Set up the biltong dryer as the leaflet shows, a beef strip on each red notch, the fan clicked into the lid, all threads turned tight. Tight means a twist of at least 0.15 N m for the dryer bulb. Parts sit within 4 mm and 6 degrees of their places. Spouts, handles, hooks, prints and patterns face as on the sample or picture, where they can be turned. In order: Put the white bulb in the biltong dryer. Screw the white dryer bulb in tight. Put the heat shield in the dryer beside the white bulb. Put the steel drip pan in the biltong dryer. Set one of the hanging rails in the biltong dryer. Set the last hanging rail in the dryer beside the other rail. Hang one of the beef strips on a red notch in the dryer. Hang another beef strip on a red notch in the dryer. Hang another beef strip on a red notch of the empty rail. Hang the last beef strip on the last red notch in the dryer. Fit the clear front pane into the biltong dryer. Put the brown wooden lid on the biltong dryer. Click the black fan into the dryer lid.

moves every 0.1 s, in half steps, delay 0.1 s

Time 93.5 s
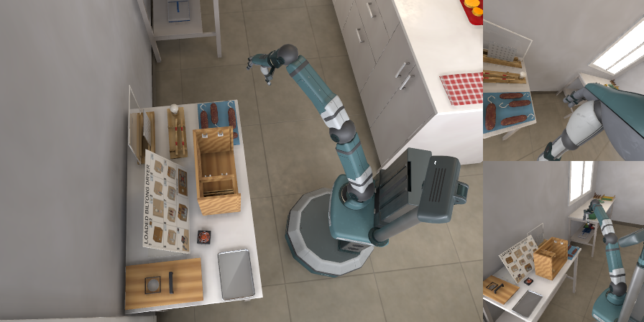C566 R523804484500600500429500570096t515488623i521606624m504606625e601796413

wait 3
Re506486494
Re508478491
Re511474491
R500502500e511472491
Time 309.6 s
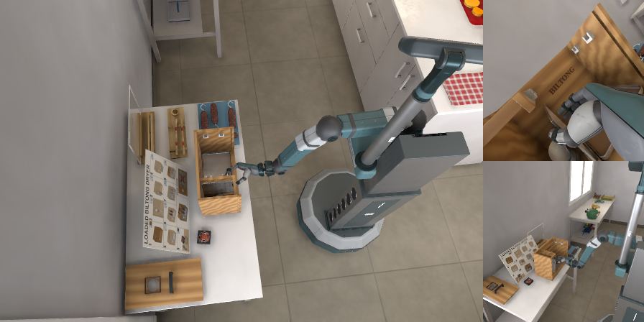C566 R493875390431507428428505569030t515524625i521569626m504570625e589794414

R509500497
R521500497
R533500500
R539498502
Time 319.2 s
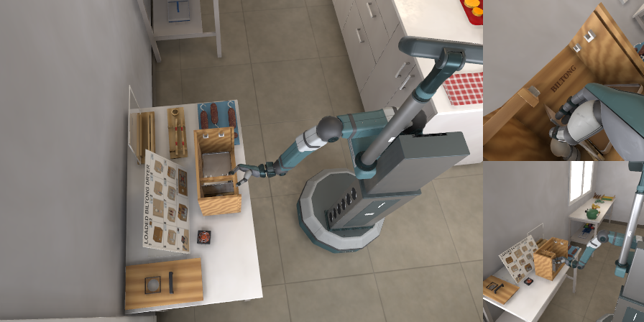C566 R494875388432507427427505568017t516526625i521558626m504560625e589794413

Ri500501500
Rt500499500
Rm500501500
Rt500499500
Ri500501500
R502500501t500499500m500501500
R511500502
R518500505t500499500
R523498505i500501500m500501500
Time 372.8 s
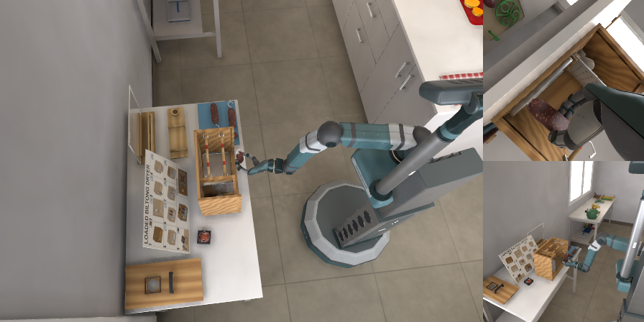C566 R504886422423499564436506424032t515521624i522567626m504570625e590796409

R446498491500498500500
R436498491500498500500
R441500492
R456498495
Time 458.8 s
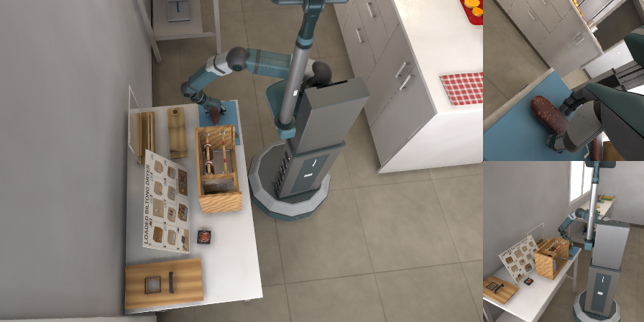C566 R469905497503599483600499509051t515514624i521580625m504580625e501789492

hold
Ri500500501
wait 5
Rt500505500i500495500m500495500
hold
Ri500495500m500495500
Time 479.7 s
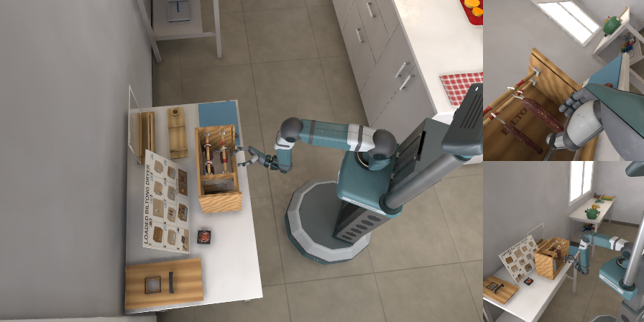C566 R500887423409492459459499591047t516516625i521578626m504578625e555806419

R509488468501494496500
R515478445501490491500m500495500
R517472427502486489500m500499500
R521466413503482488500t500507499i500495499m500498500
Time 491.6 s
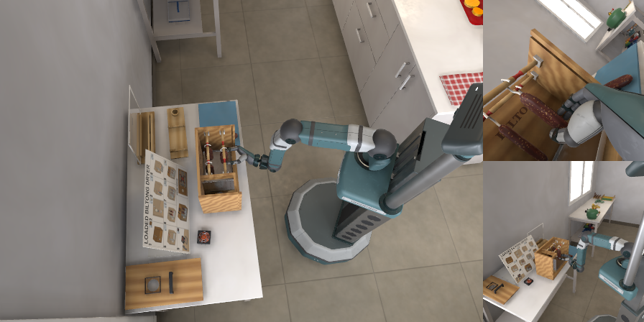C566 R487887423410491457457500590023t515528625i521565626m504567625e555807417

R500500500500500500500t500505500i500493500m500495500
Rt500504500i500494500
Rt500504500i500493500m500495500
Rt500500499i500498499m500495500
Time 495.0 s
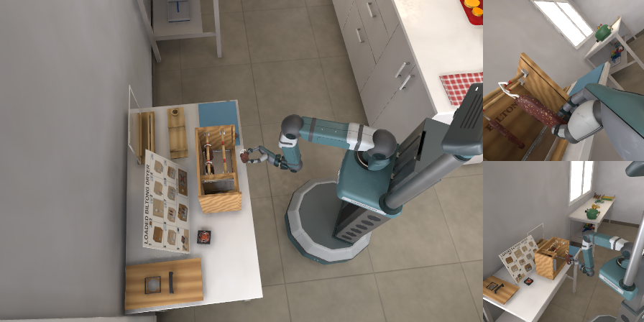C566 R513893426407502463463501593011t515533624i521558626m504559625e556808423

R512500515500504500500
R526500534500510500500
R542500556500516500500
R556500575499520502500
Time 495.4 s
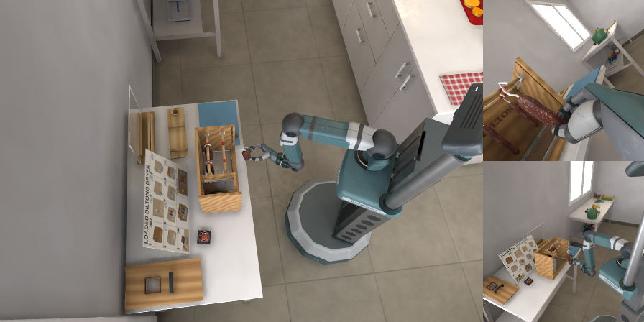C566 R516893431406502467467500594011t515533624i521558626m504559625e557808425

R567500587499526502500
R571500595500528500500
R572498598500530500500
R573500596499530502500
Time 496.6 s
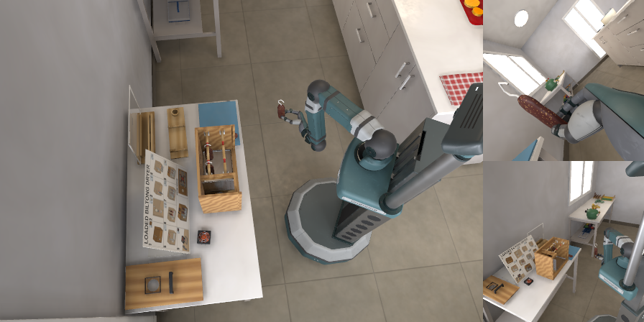C566 R565893492405501532532502595011t515533624i521558626m504559625e590810470

R599498572500530500500
R603500565500530500500
R607500559500530500500
R611500554500530500500
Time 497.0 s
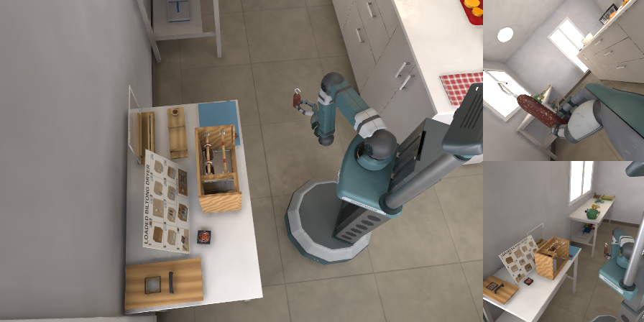C566 R587893507415501552552502585011t515532624i522557626m504559625e607810479

R612498548502530501500
R614498542502530501500
R617500534500530500500
R618500528499530502500
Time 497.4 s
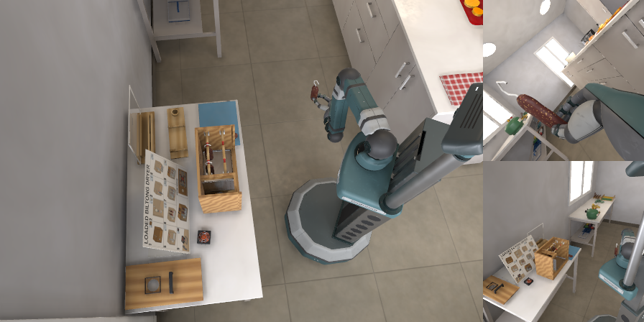C566 R611893517428500569569501572011t515532624i522557626m504559625e624810484

R620500522499530502500
R622500515500530500500
R622498511500530500500
R621498505500530500500
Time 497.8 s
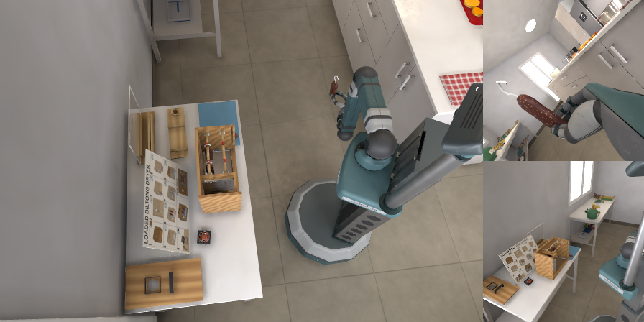C566 R633893521442500582582502558011t515532624i522557626m504559625e638810485

R622500504500530500500
R621500501500528500500
R621500501502528501500
R621500501502528501500
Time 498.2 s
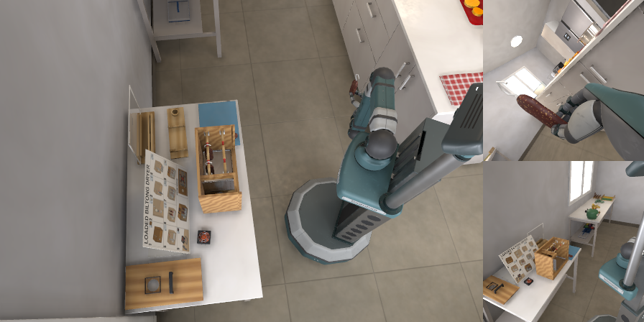C566 R662893522463500593593502537011t515532624i522557626m504559625e660809482

R623500502500526500500
R620498503500526500500
R610498501500522500500
R594500500499518502500
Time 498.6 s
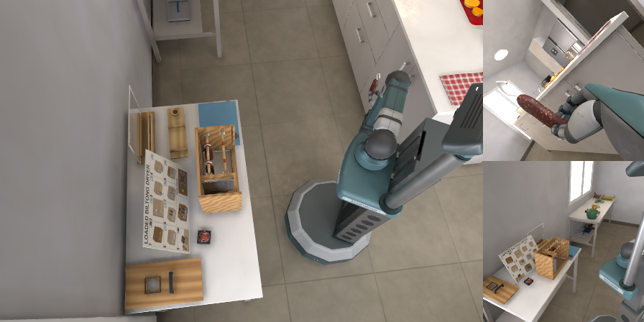C566 R688893523480499598598502520011t515532624i522557626m504559625e675808477

R568500499499514502500
R543498500500508500500
R522498500
R508500498500502500500
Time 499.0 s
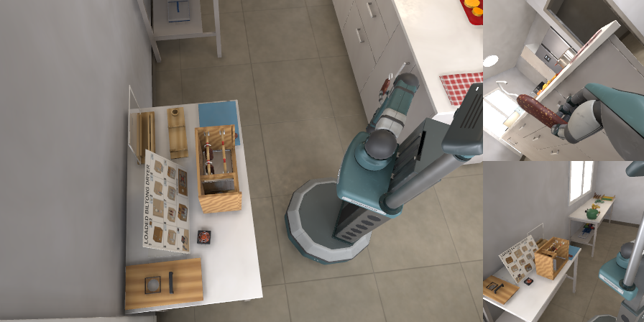C566 R698893524487499599599503513011t515532624i522557626m504559625e680807475

hold
hold
hold
B498500505
B496500515
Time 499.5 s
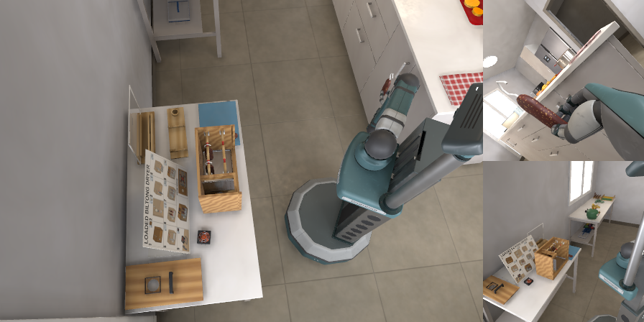C566 R698893523487499599599503513011t515532624i522557626m504559625e680807474

B493500527
B490500538
R497498501 B487499548
B485499557
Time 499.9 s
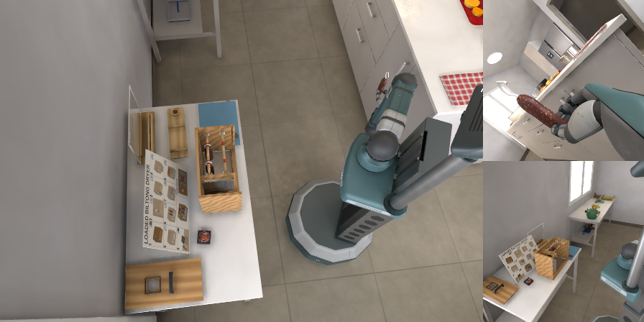C566 R690893526478499598598503522011t515532624i522557626m504559625e675807476

B483499563
B481499569
R500500500500500500500 B479499574
B478498578
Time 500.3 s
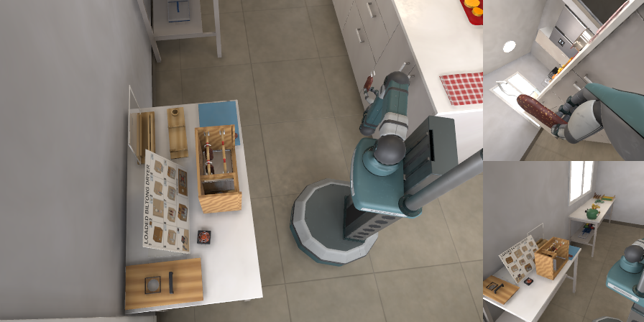C566 R671893528460499591591503540011t515532624i522557626m504559625e666807476

B478498580
B478498579
B479498578
B479498576
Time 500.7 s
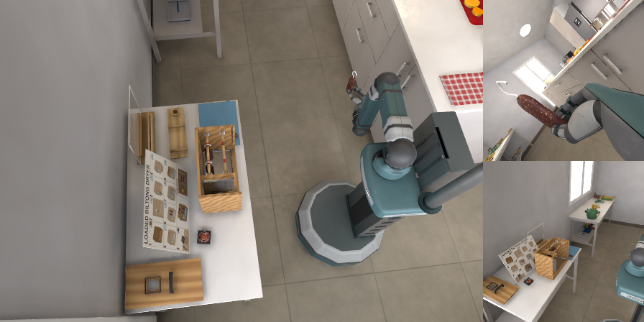C566 R650893527441499581581503559011t515532624i522557626m504559625e658807475

B480499571
B482499564
B484499558
B487499550
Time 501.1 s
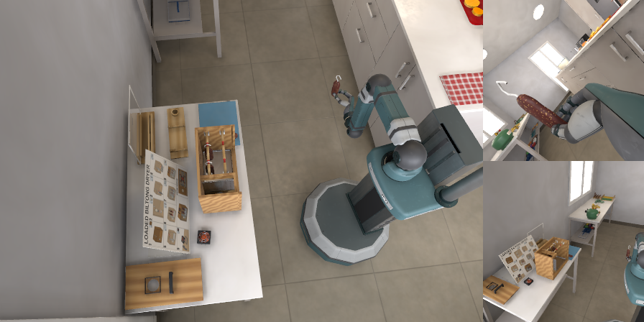C566 R629893520424499565565503576011t515532624i522557626m504559625e647807472

Rt504511497i498489496m501497498 B489499540
R500500500 B492499530
B495499519
B498500509
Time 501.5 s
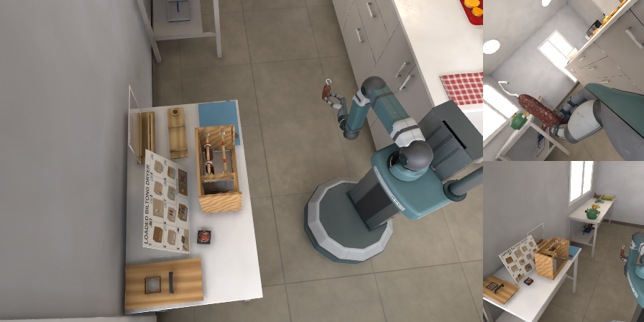C566 R620893516418499557557503582011t516532624i521557626m505559625e644807470

R500500500 B504500508
Rt502511497m500499500 B513500517
B523500532
B533501547
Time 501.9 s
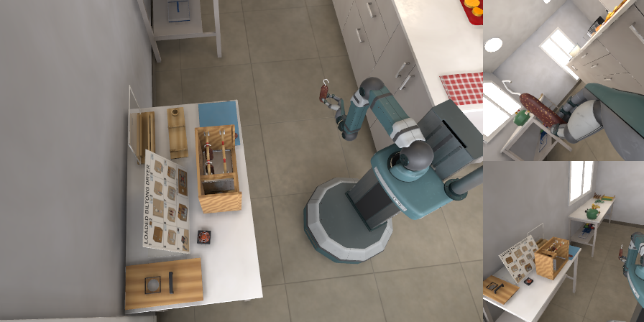C566 R615893513416499554554503584011t517532625i521557626m505558624e640807468

R497498498 B541502558
B547503566
B552503572
B556504576
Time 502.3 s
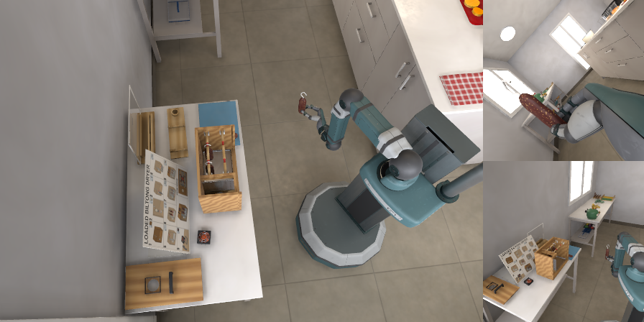C566 R582893492408499540540503592011t516532624i521557626m505559625e615807451

B557504578
B557504578
R501500498 B555504574
B551504569
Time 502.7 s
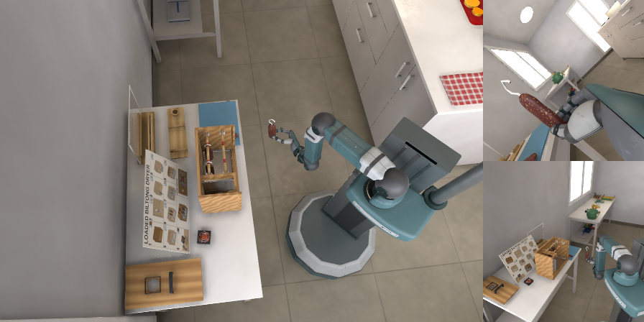C566 R539893449401499516516503599011t516532624i521557626m505559625e577807413

B545503560
R502498501 B537502548
B528502537
R501500503 B518501525
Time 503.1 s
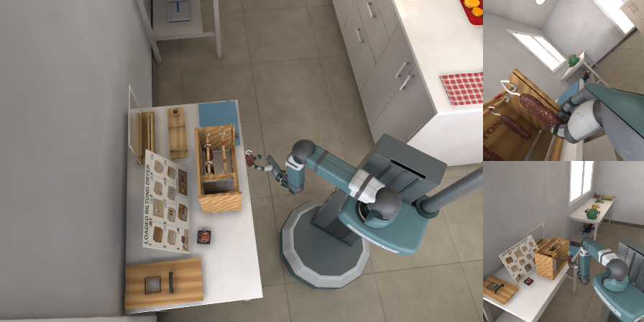C566 R518893417400500501501503600011t516532625i521557626m505559625e564807392

R501500503 B509501511
R502500504
Rt501511497
hold
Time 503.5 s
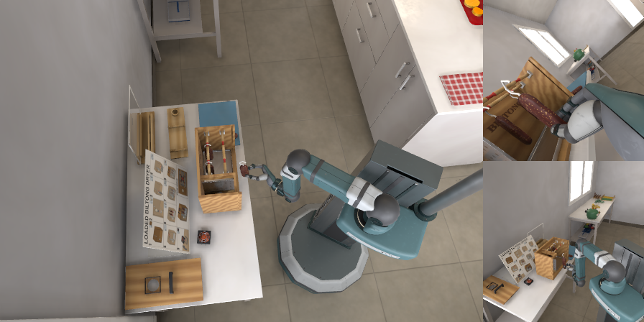C566 R513893407400499496496503600011t516532625i521557626m505559625e560807385

hold
R488502500497498508500
R474504502496496514500
R455504504499494509500
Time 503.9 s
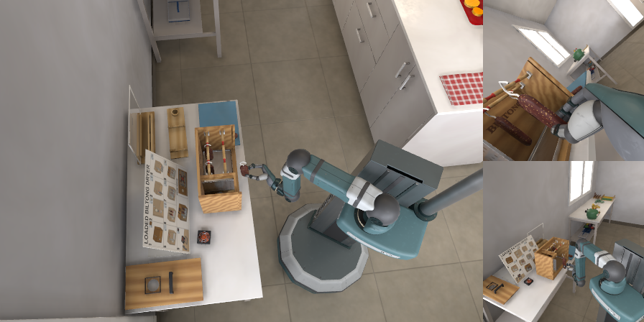C566 R512893407400497496496503600011t515532624i521557626m505559625e560808384

R441502502502494501500
R435498500503494495500
R439496498503494492500
R455496499503496492500
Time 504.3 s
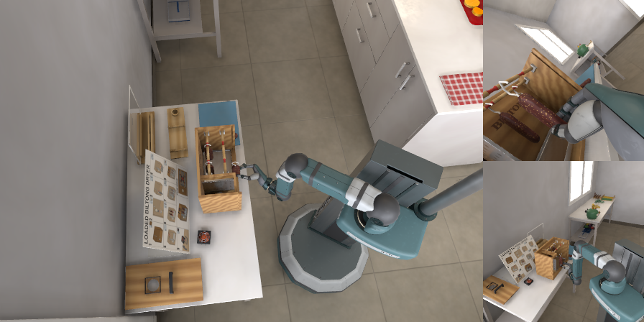C566 R499893407401495491491503600011t515532624i521557626m505559625e557809380

R472498498503496495500
R486498500
hold
hold
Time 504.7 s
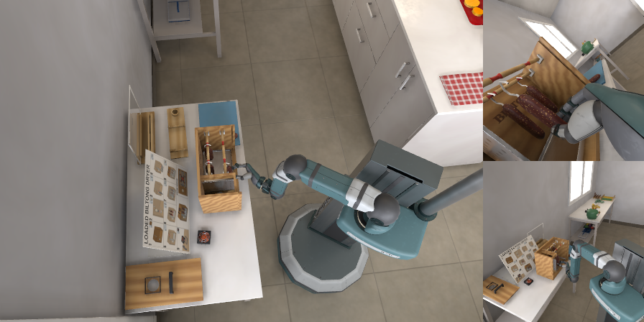C566 R493893407401498489489501599011t515532624i521557626m505559625e557809379

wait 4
R502500501500500500500
hold
hold
hold
R487500498499498497500
R472500498498498496500
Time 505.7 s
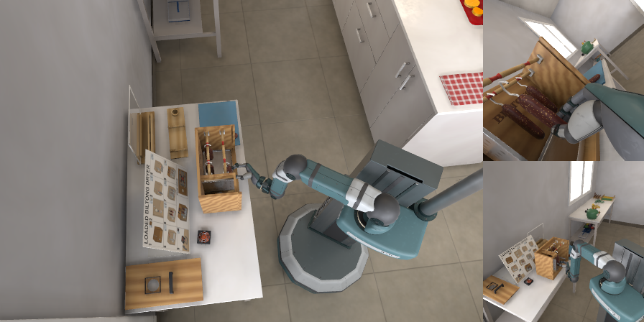C566 R493893407401498489489501599011t515532624i521557626m505559625e557809379

R467488500497496498500
R472474498
R481462500
R488458500501498503500
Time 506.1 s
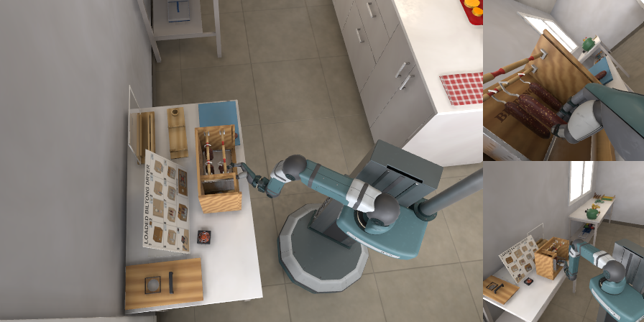C566 R487891407401500487487503599011t515532624i521557626m505559625e556806378

R496464499500500507500
R503474499501500510500
R509492501500500512500
R512506500498500513500
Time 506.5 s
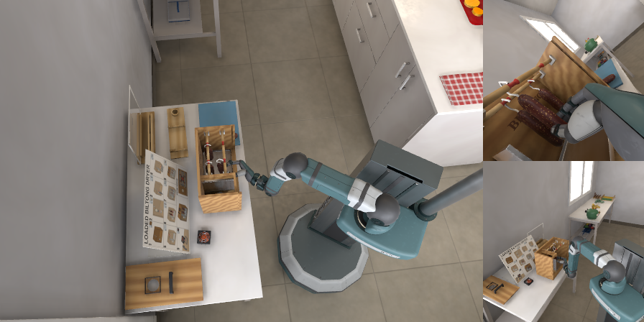C566 R486883407401496486486502599011t515532624i521557626m505559625e555801378

R512514500498500511500
R509514501499500509500
hold
hold
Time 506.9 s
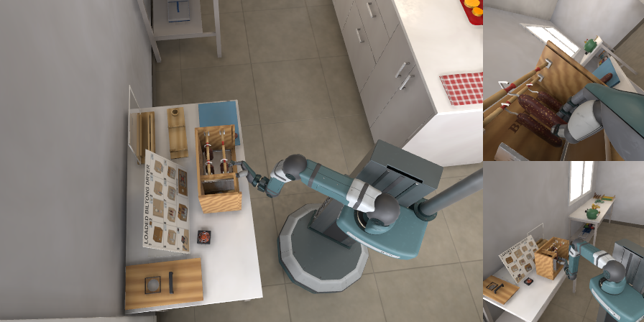C566 R488885407402487487487502599011t515532624i521557626m505559625e556807378

hold
R500504500
R500510500502500501500
R500512500
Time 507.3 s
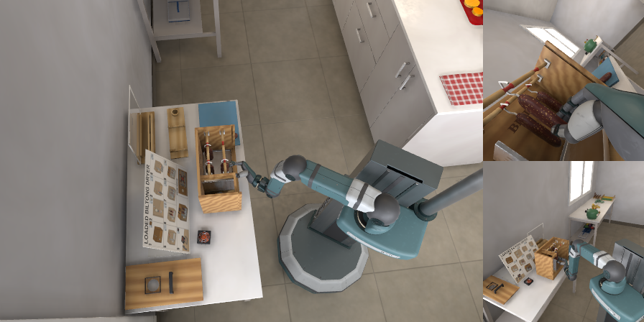C566 R488886407402487487487502599011t515532624i521557626m505559625e556807378

R500510500
R500506500t503511497m499499500
R500502500
hold
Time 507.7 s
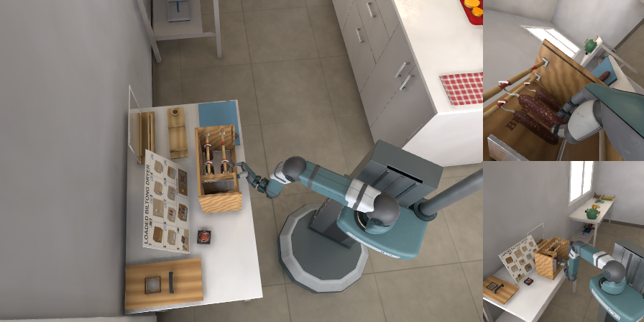C566 R488888407402487487487502599011t515532624i521557626m504559625e556810378

hold
R500500500
hold
R500502500
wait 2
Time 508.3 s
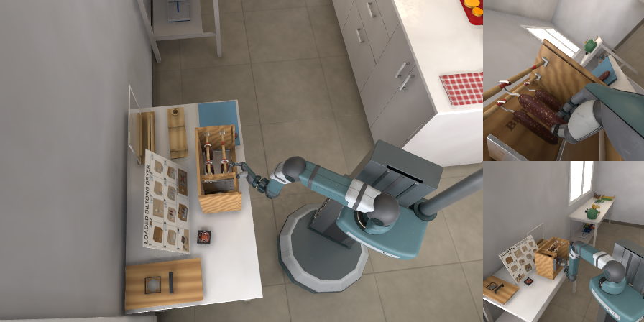C566 R488888407402487487487502599011t515532625i521557626m504559625e556810378

hold
Rt501506499i500495498
Rt501500500i500499500m500499500
Rt500498500i500502500m500502500
Rt500496500i500504500m500505500
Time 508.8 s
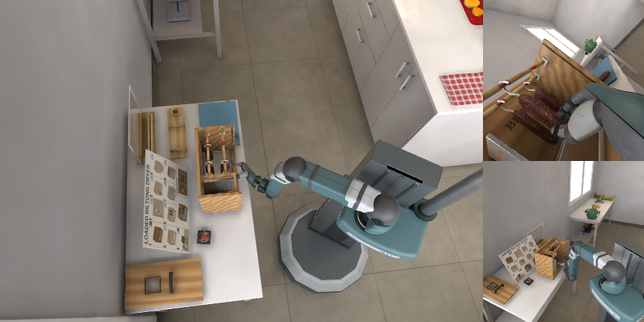C566 R488888407402487487487502599013t515531625i521558626m504559625e556810378

Rt500492500i500512500m500510500
Rt500493499i500511499m500508500
Rt500497500i500507500
hold
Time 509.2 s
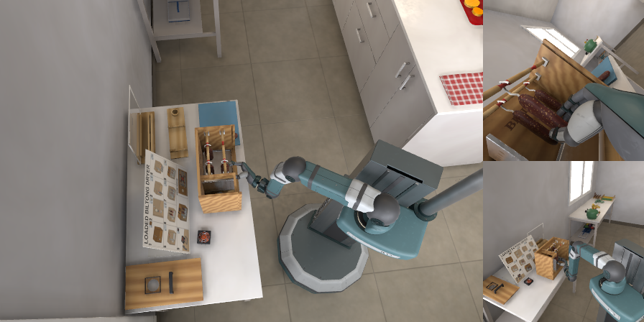C566 R488888407402487487487502599028t515524625i521567626m504567625e556810378

Rt500502500i500499500
hold
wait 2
R518500502500502500500t500494500i500506500m500506500
R540500505500504500500t500488500i500511500m500511500
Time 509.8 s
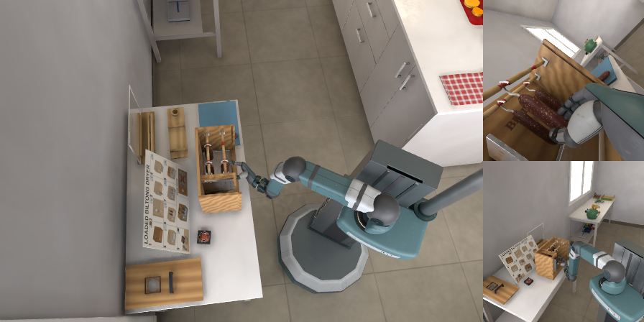C566 R489888407402487487487502599028t515525624i521568625m504569625e556810378

R561500509500508500500t500489500
R574498511499510497500
R581498482505506484500
R582496449514502471500i500501500
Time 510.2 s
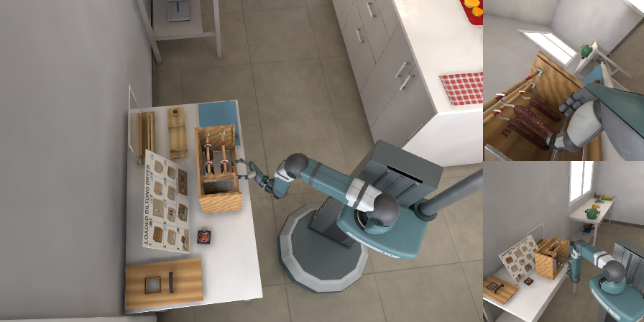C566 R502888409401489493492502600050t515514624i521579625m504579625e558806382

R577492426520498463500
R573492419521494461500
R561494425519492464500
R547496440516492472500
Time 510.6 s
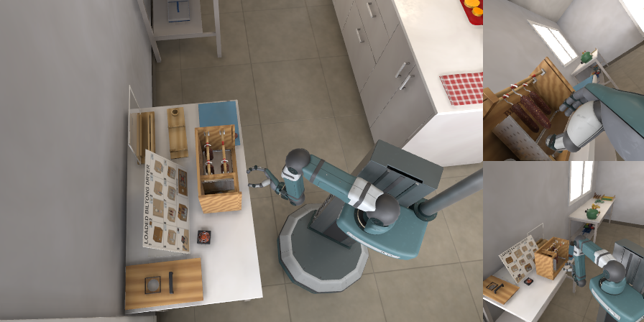C566 R519888394402517491489491599051t515514624i521580625m504579625e557797381

R531496456510492481500
R519498472506494487500
R507500486
R502500494
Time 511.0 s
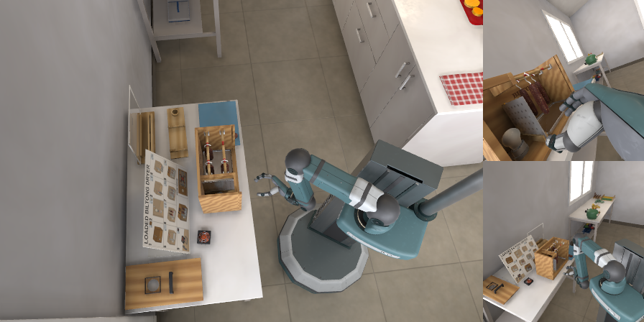C566 R525887387405530489484486598051t515514624i521580625m504579625e556794379

hold
hold
B499500500
B494500505
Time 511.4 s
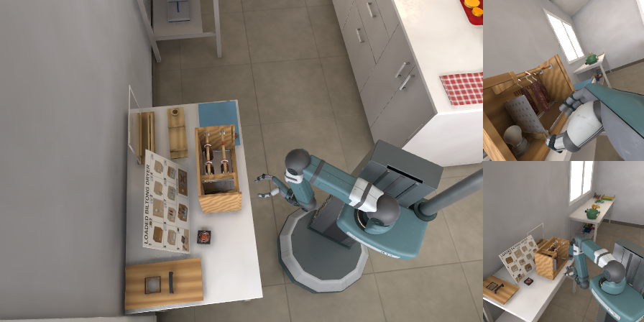C566 R526888386406531488483485598051t515514624i521580625m504579625e556794379

B485500515
R501500503500500500500 B474499530
R502500501 B464498547
B455497558
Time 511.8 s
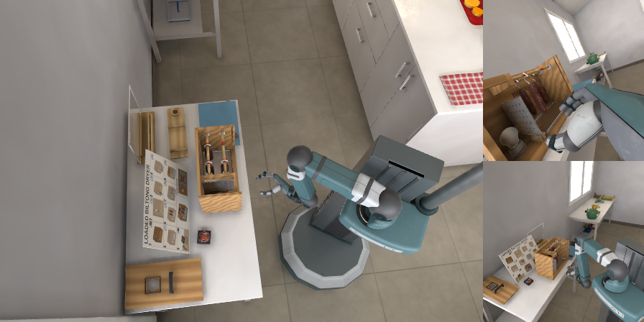C566 R528888389406531485480485597051t515514624i521580625m504579625e558794382

B447496564
R500500500 B440495570
B435494573
R498500499 B432493575
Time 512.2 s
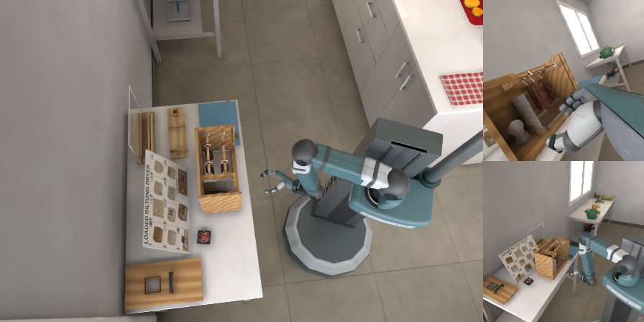C566 R533888390411531466461485591051t515514624i521580625m504579625e564795391

R497500501500500500500 B431493573
R498500499 B432493571
B434493566
R500500500 B439494560
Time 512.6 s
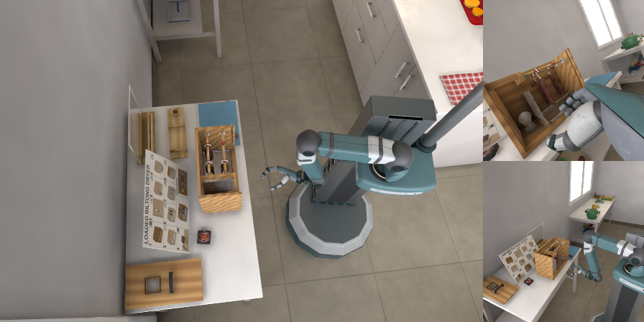C566 R538887394421531448442485580051t515514624i521580625m504579625e568795401

B445495551
B452496544
B460496536
R500500500 B470497526
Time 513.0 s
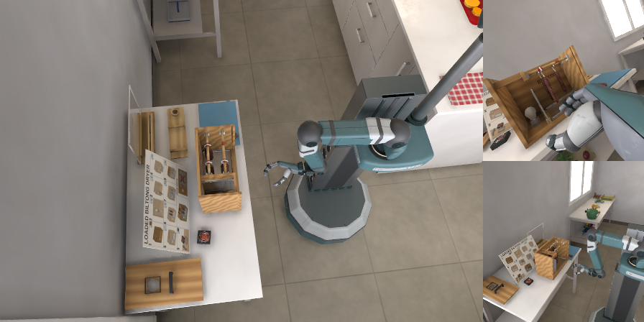C566 R540888398429531436431485570051t515514624i521580625m504579625e570795409

B481497515
R500500500 B492498504
hold
hold
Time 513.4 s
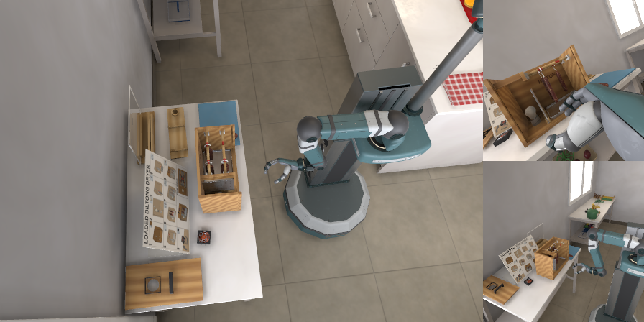C566 R540888401431531435429485569051t515514624i521580625m504579625e569795413

hold
R499500502
hold
hold
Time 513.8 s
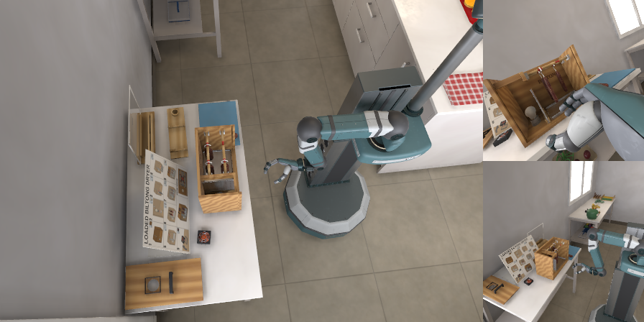C566 R540888400431531435429485569051t515514624i521580625m504579625e569795412

hold
hold
B499500500
B497500501
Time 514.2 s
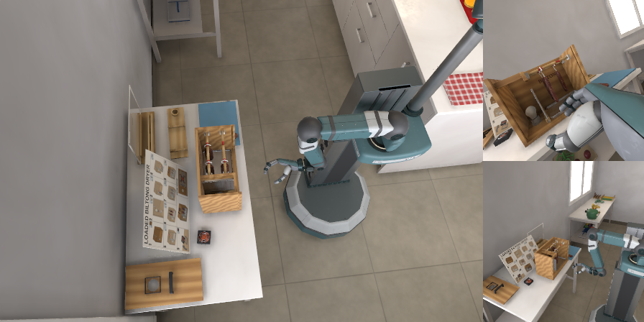C566 R540888400431531435429485569051t515514624i521580625m504579625e569795412

B492500503
B488500505
B483500505
B479500506
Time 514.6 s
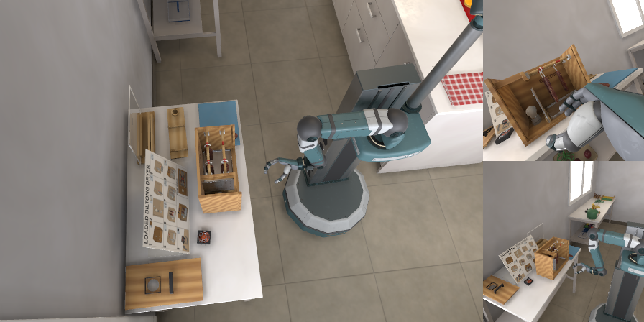C566 R541888402432531433427485567051t515514624i521580625m504579625e569795415

B475500508
B471500510
B467500511
B463500513
